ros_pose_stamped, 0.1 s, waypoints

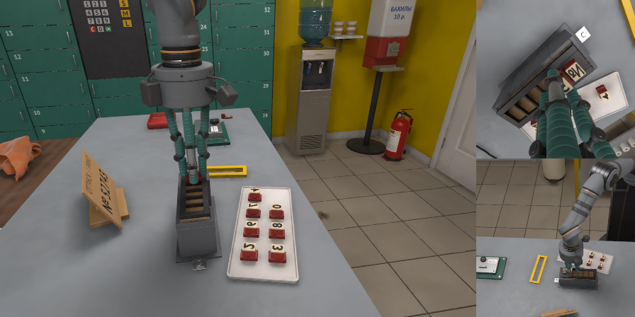R 597 -341 992, 0 -1 -100, 1 -100 1, 26. Camera 580 158 1265, -13 -88 -45, -99 15 -2
pose: {position: {x: 0.5972, y: -0.3408, z: 0.9918}, orientation: {x: 1.000, y: 0.003, z: 0.002, w: 0.003}}
gripper: {position: 0.0264}

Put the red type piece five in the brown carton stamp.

pose: {position: {x: 0.5973, y: -0.3407, z: 0.9891}, orientation: {x: 1.000, y: -0.006, z: 0.002, w: 0.002}}
gripper: {position: 0.0208}
